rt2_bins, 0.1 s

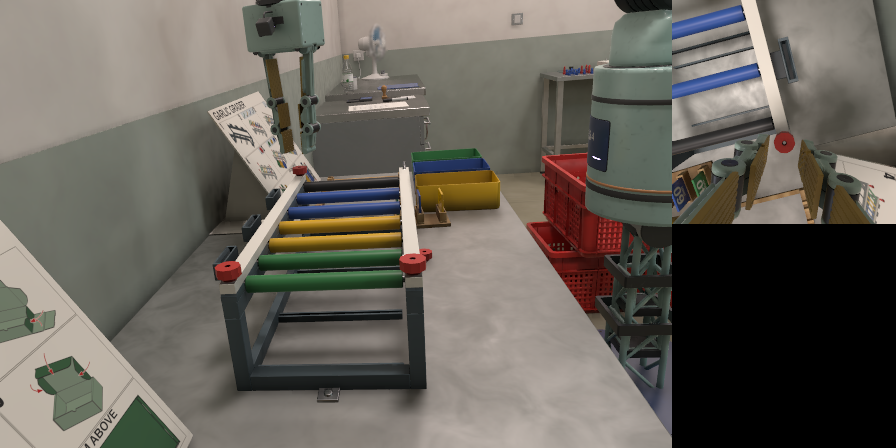R 792 323 206, 0 0 -100, 93 -38 0, 36. Base. Camera 599 1302 372, 13 -94 -32, -99 -10 -9

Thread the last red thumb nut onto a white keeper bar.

0 128 128 128 128 128 128 203 124 128 128
